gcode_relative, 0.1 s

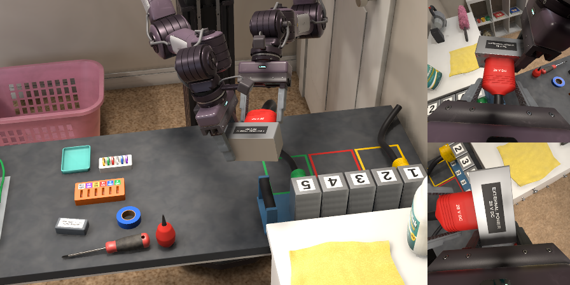R 661 -109 261, 20 29 -93, 85 -52 2, 56. L 605 -30 278, 71 -28 -65, -49 -86 -17, 70. Camera 1694 -365 1191, -74 15 -65, 23 97 -4

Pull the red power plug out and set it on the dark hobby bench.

T1 G91 G1 X6.9 Y-3.4 Z0.4 A-0.5 B-1.1 C2.1 S44.9
T2 G91 G1 X-1.9 Y5.2 Z0.6 A0.4 B0.6 C-2.4 S59.5
